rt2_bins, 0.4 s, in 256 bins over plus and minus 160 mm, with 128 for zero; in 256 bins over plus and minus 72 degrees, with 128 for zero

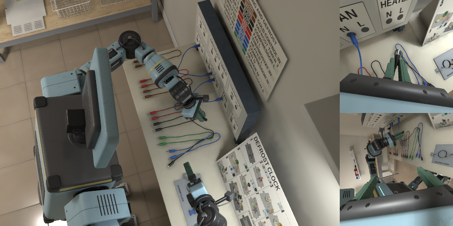R 407 -232 388, 2 84 -55, 23 -54 -81, 110. L 561 76 140, 41 -32 -86, -61 -79 1, 12. Base. Camera 257 -527 1623, 10 41 -91, 96 -29 -2

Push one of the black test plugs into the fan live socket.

0 128 128 128 128 128 128 0 171 150 128 127 128 181 255 128 128 128
